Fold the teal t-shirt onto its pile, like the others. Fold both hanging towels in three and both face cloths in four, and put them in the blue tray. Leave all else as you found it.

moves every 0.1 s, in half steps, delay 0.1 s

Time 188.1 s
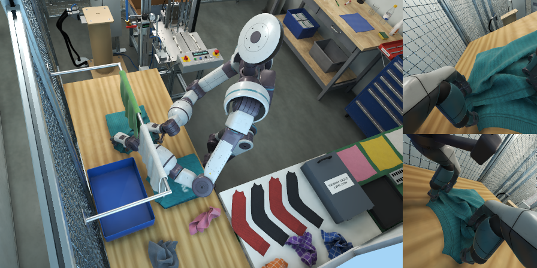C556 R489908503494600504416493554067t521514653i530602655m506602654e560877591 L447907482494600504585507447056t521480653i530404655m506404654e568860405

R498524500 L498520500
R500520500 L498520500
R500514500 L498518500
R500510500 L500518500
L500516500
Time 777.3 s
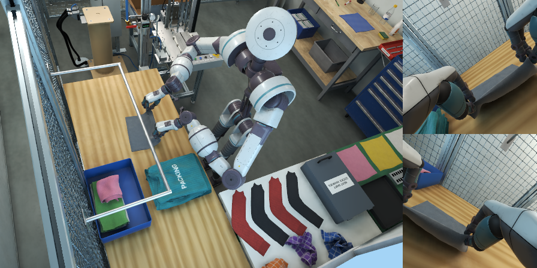C556 R481889547476597492409475467000t520545654i531564655m506561654e553847671 L501889497477597493593524527000t521458654i529437655m507439655e611855417

hold
hold
L500500500
R498500500
R492498498500500498500 L492498498500502498500
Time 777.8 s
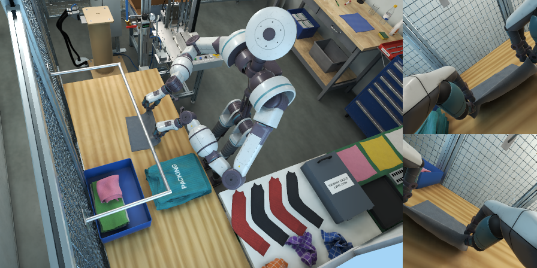C556 R482889547477597492409476467000t520545654i531564655m506561654e553847671 L502889497477597493593524527000t521458654i529437655m507439655e611855417

R486496496500500496500 L482496494500502496500e484488494
R474494492502498494500 L468494488502502494500e476484494
R468496490502496492500 L460494486502500492500e474484498
R462494488502496490500t503522493i498485494 L458494485502502492500e472484500
R462494488502498490500t503525491i498483493m500495497 L456494485502502492500e472482500
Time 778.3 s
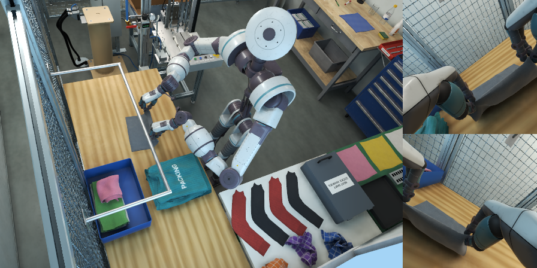C556 R476888545482598493408481465000t520545654i530564655m506561654e549847668 L495888495482598494595519526000t521458654i529437655m507439655e606853416

R464500488504498490500t504528490i498481492m501494497 L460502484504502490500e472486500
R464500488504496492500t505532488i499479491m501493496 L458500483504502492500e472486502
R464506488502496492500t506535486i501476490m501492496 L460508486502502492500e476490504
R462510490502498492500t506538484i503474489m501491496 L460510486502502492500e476490506
R464518490502498492500m501491496 L462516486502500492500e478492508
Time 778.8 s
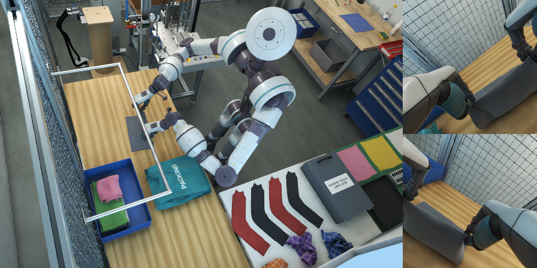C556 R467889542490599496408489462000t522545654i530563655m506559653e541846662 L484889491490599497596511524000t521458654i529437655m507439655e599849417

R466520490502496494500 L464522488502500494500e480494508
R468522490502496494500 L466524488502502494500
R470526492502496494500 L470528490502502494500
R472530492502496496500 L472532490500500496500
R476532494502496496500 L478534492500500496500
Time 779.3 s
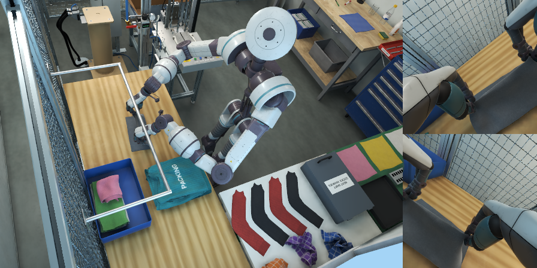C556 R458895539497600498409496459000t521545654i529563655m507558653e536848655 L476895488496600499597504523000t521458654i529438655m507439654e593847419

R484530496 L486528494
R490520498500498500500 L492522496
R498510500500498500500 L498512498500500500500
R500504500
L500500498500500500500
